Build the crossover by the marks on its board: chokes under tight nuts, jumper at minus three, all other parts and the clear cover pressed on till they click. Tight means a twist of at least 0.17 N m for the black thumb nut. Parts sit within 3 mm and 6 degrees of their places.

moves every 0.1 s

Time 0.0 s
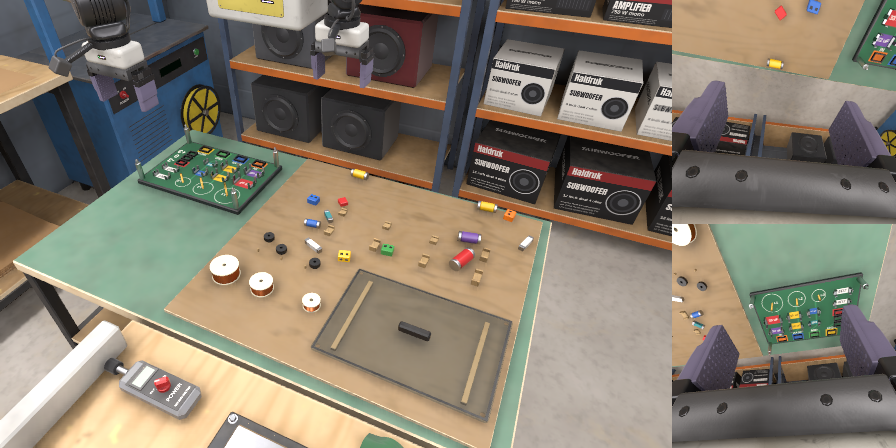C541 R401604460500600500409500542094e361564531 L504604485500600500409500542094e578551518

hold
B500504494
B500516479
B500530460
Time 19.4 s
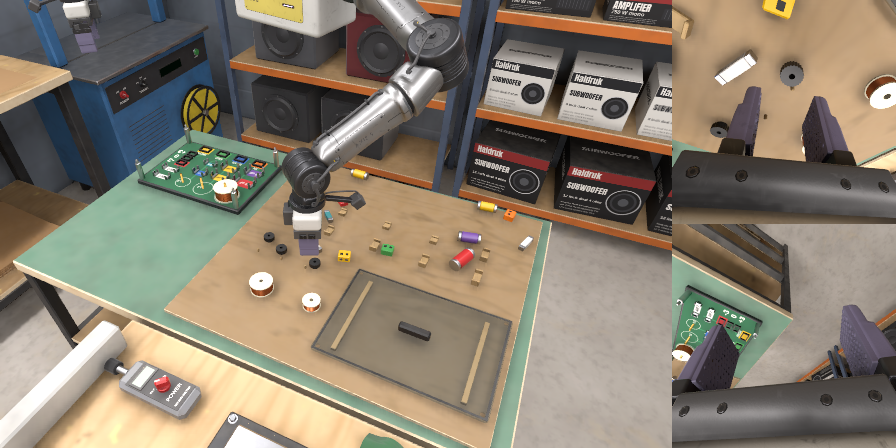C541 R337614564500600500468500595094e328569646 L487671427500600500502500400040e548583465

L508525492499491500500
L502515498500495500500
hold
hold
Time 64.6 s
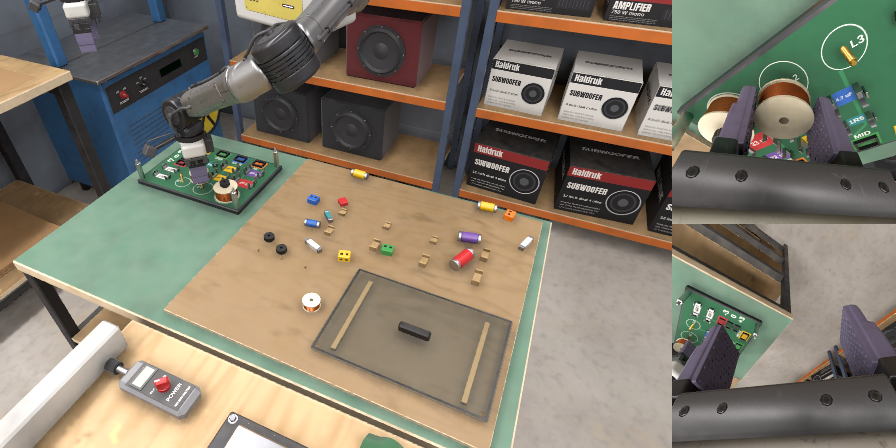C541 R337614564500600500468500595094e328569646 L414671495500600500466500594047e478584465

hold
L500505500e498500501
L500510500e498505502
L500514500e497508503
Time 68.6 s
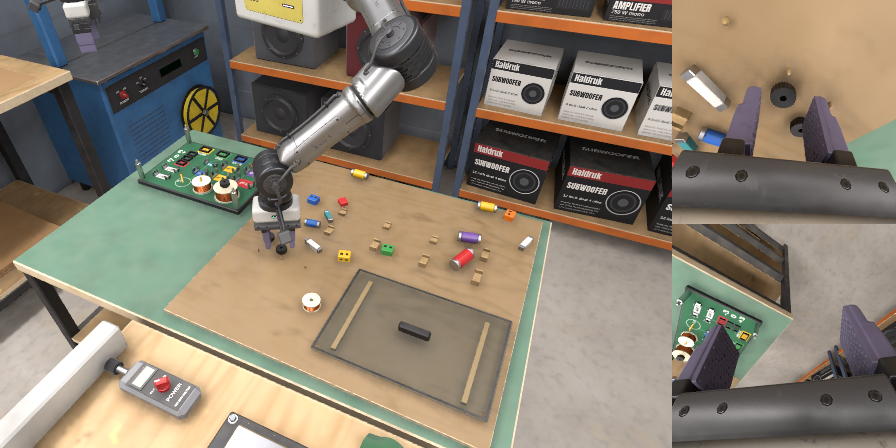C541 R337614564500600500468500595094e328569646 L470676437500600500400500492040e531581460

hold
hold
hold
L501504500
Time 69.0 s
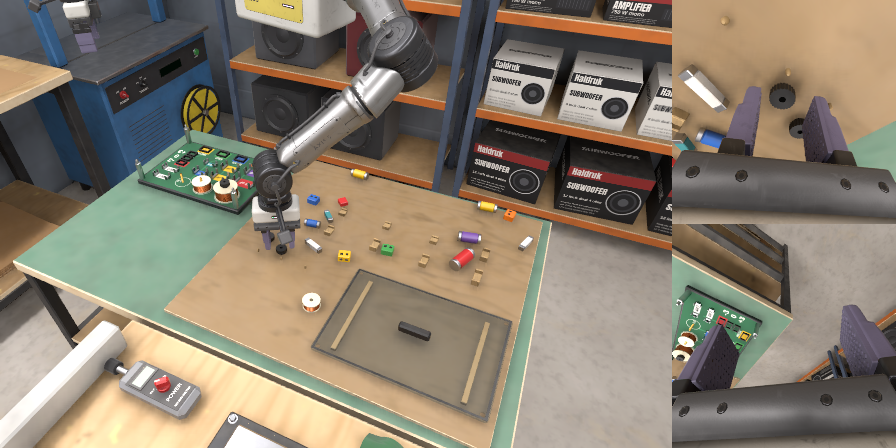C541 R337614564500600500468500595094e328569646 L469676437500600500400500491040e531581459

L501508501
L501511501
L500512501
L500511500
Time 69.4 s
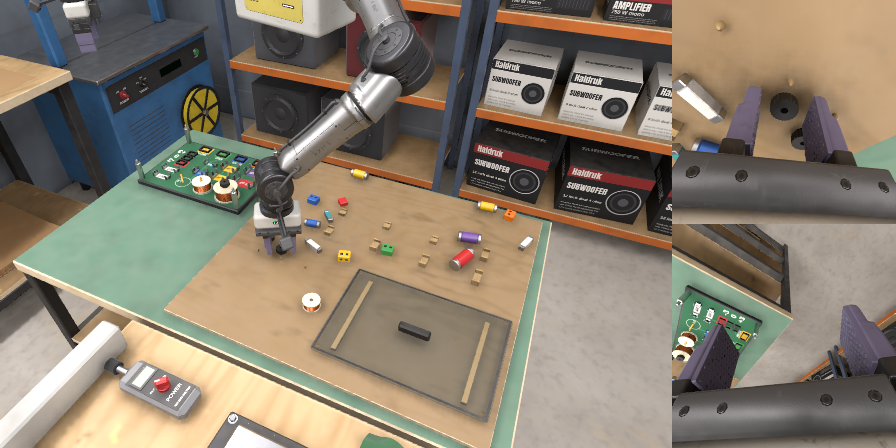C541 R337614564500600500468500595094e328569646 L470680438500600500400500491040e530583460

L500508500
hold
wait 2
L500500500500500500460
hold
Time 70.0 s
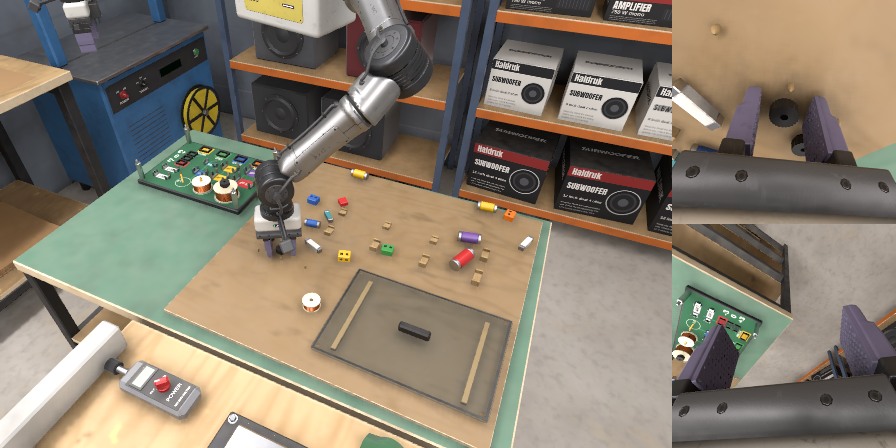C541 R337614564500600500468500595094e328569646 L470682438500600500400500491040e529584460

hold
hold
hold
hold
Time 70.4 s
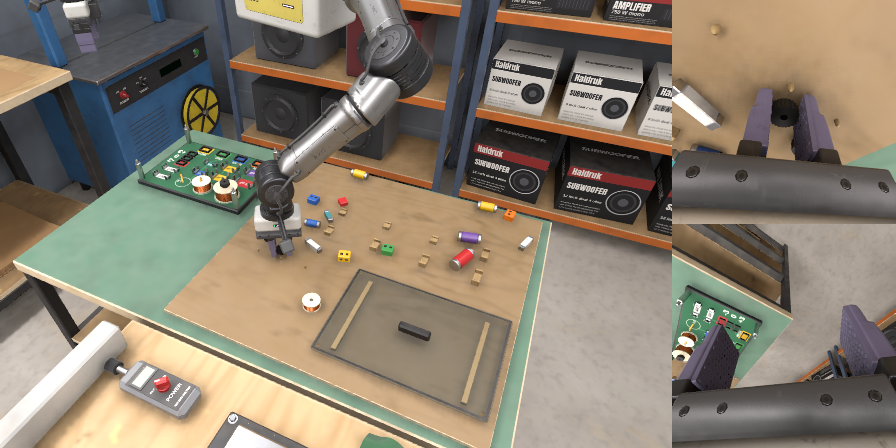C541 R337614564500600500468500595094e328569646 L470682438500600500400500491023e529584460

hold
hold
L500490500
L499479500
L496465503
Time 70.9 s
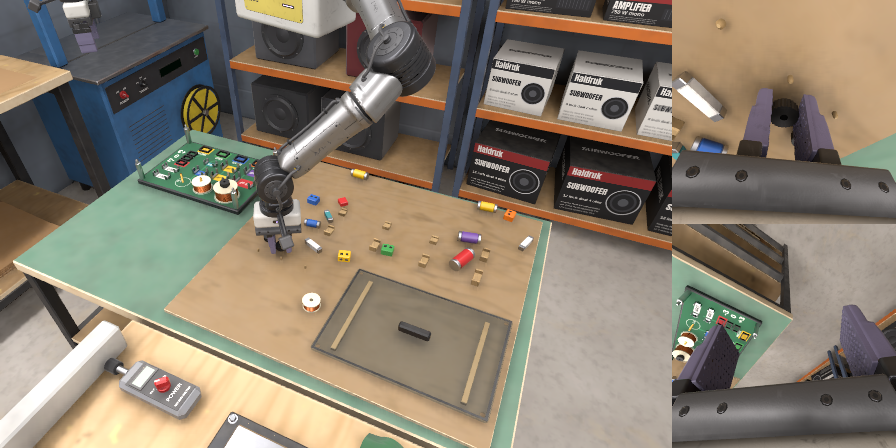C541 R337614564500600500468500595094e328569646 L470678438500600500400500492023e531582460

L492458508501498500500e509476499
L480457520501493500500
L469463532500488500500
L459476543500485500500
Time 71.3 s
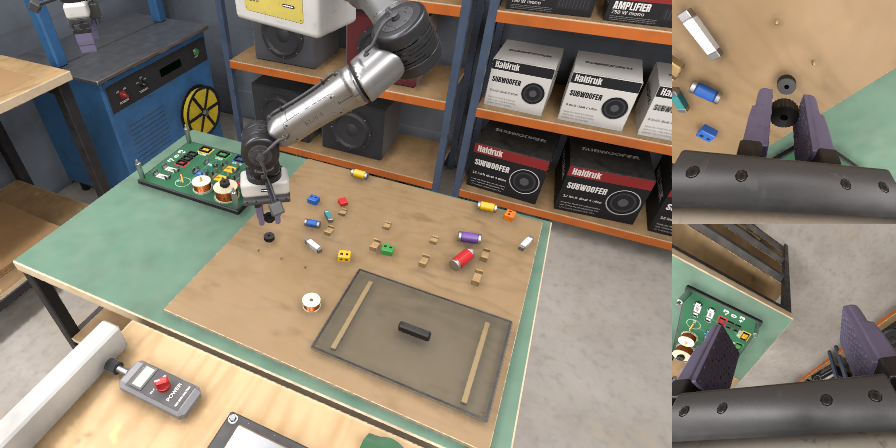C541 R337614564500600500468500595094e328569646 L462662445500600500402500483023e531574459

L455489547500485500500e465497495
L455497548501485500500e459502496
L454499548500485501500e454504498
L455501548500485500500e454506500
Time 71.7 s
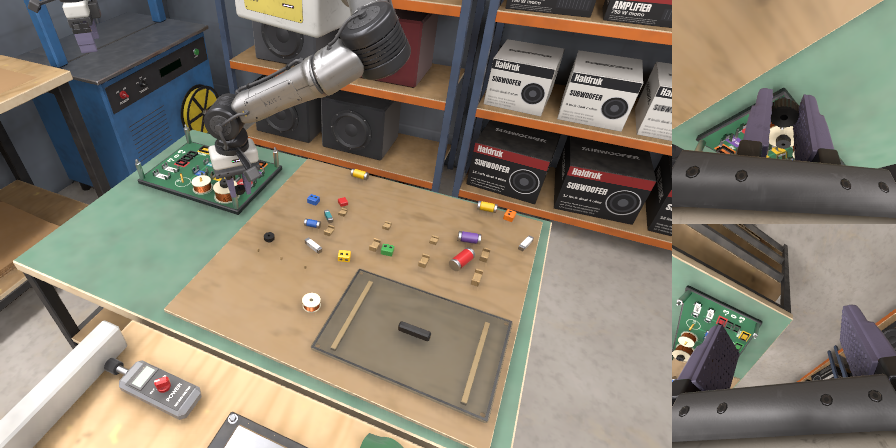C541 R337614564500600500468500595094e328569646 L444659464500600500408500462023e516574457

L454501549500485500500e450508503
L454501548501485500500e450509506
L455502547500485501500e447509510
L460507543500486501500
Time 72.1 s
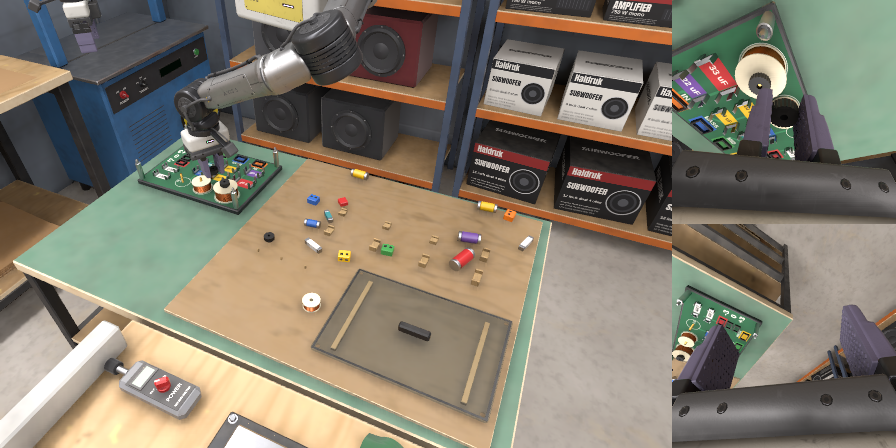C541 R337614564500600500468500595094e328569646 L425659484500600500418500443023e494578459

L466511537500488500500
L477516525500491500500
L487517514500493500500
L495513505
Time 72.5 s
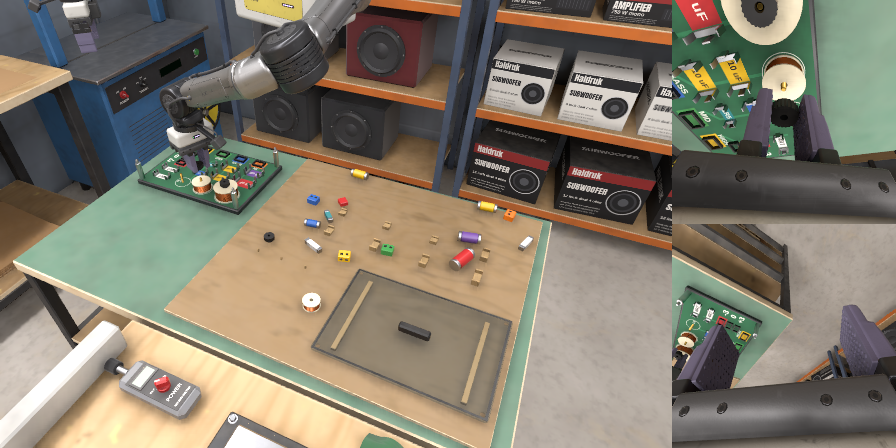C541 R337614564500600500468500595094e328569646 L414665495500600500427500432023e481584464

hold
hold
hold
hold
L500505500
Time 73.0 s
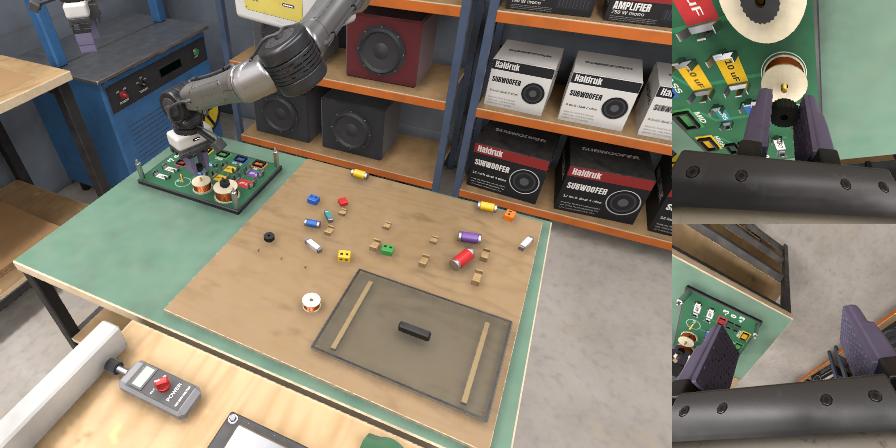C541 R337614564500600500468500595094e328569646 L414666495500600500427500431023e481585464

L500510500
L501513500
L500511500500500501500e499503501
L500509500
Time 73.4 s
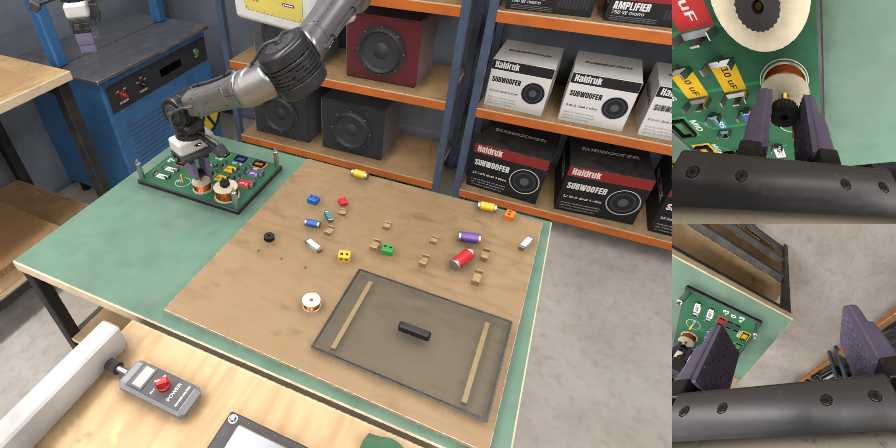C541 R337614564500600500468500595094e328569646 L414671495500600500427500431023e480588465

L499506500
L500504500
hold
hold
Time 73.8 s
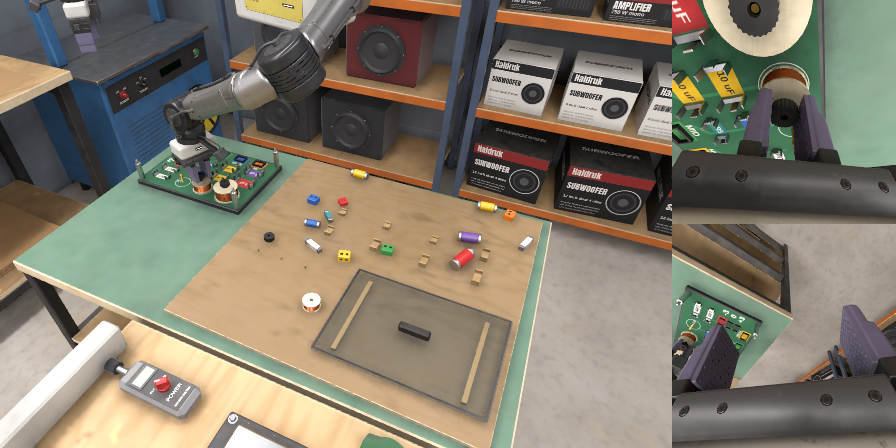C541 R337614564500600500468500595094e328569646 L414673495499600500427499431023e480588465

hold
L500501500
L500503500
L500503500
L500503500500504500500
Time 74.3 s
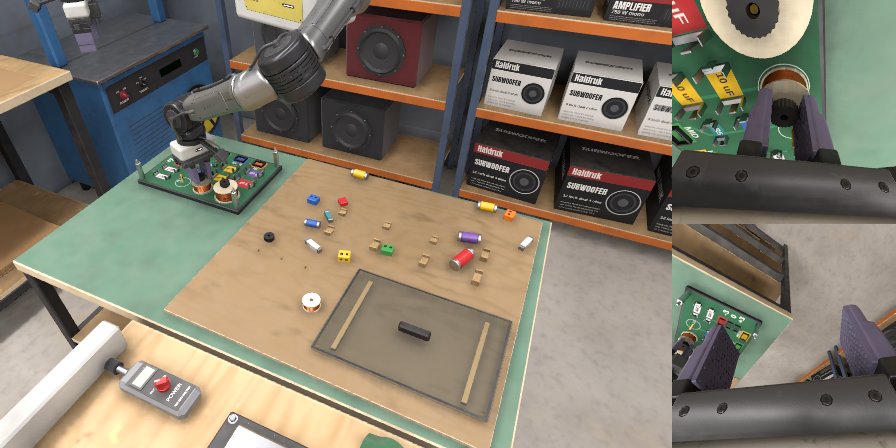C541 R337614564500600500468500595094e328569646 L414673495500600500427500431023e480589465

L500502500500524500500
L500502500500547500500e493492501
L500502500500560500500
L500502500500563500500
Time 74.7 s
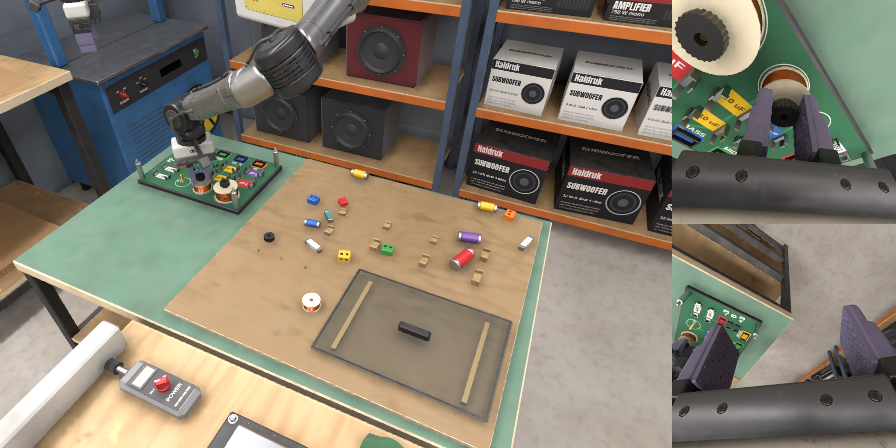C541 R337614564500600500468500595094e328569646 L414673495500600500405500468023e478586465

L500502500500563500500e493491501
L500502500500563500500
L500502500500564500500e492491502
L500502500500564500500
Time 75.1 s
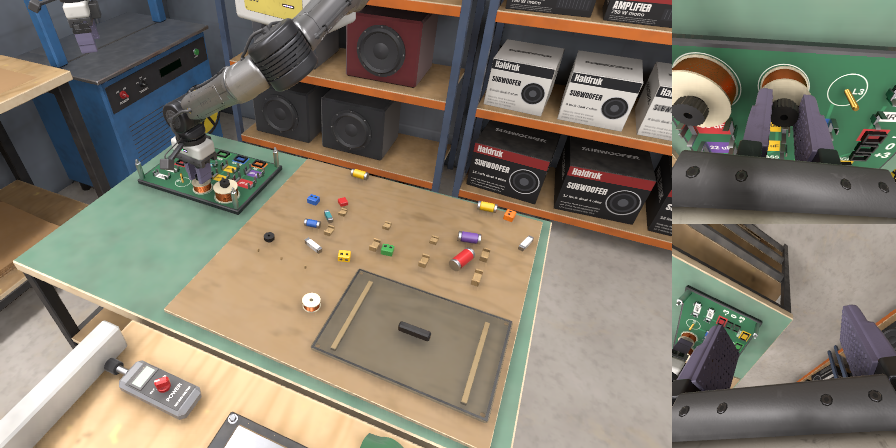C541 R337614564500600500468500595094e328569646 L414674495500600500415500553023e476583466

L500502500500563500500e493491502
L500502500500563500500
L500502500500564500500
L500502500500564500500e494494502
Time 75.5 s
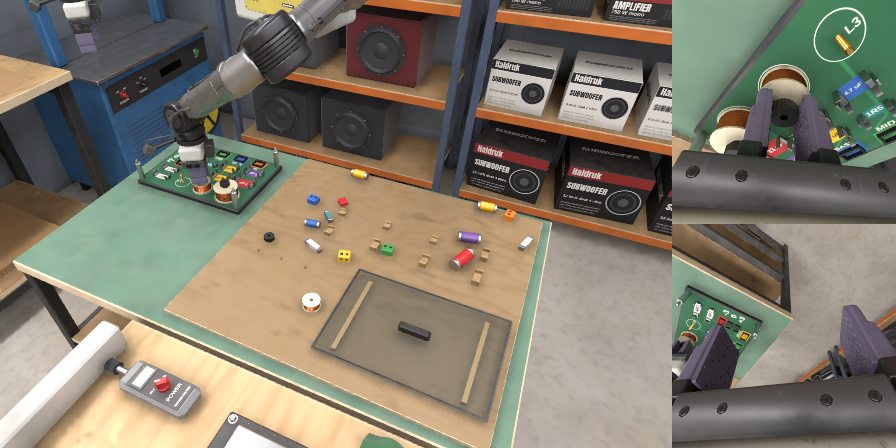C541 R337614564500600500468500595094e328569646 L414674495500600500499500600023e473579466

L500502500500563500500e500501500
L500502500500563500500
L500501500500563500500
L500501500500564499500
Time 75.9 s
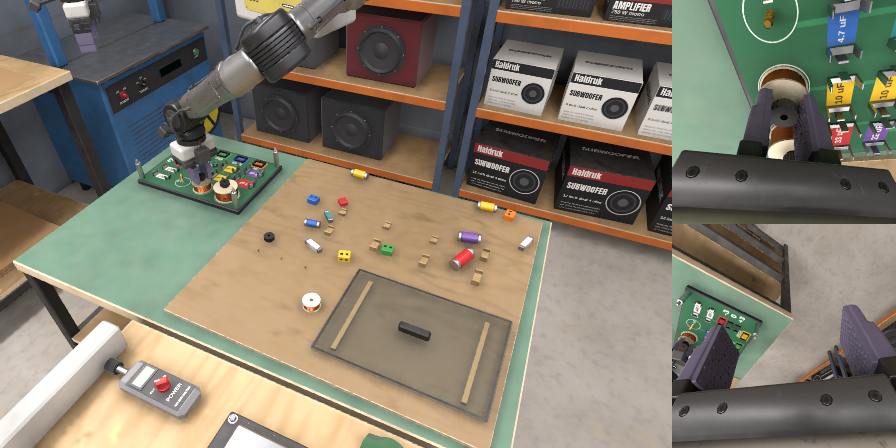C541 R337614564500600500468500595094e328569646 L414674495500600500577500564023e473579466

L500501500500564499500e501502500
L500501500500563500500
L500501500500562500500
L500501500500563500500
